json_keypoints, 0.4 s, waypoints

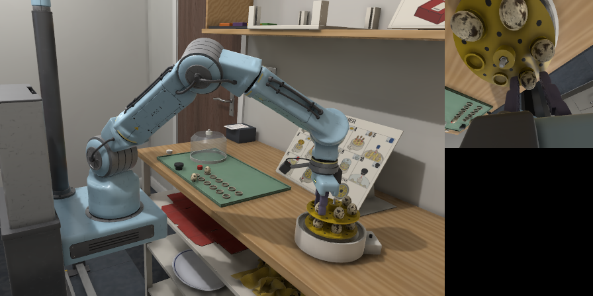R 450 -428 125, 1 0 -100, -57 -82 -1, 32. Base. Camera -208 -975 514, 53 80 -30, 84 -54 4
{"arm": {"points": [449.5, -429.0, 245.3, 465.2, -407.3, 125.5, 435.8, -449.7, 125.1]}, "base": [0.0, 0.0, 0.000]}

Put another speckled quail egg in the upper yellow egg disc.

{"arm": {"points": [447.9, -411.8, 284.2, 462.6, -389.9, 164.4, 433.7, -432.6, 164.1]}, "base": [0.0, -0.2, 0.000]}
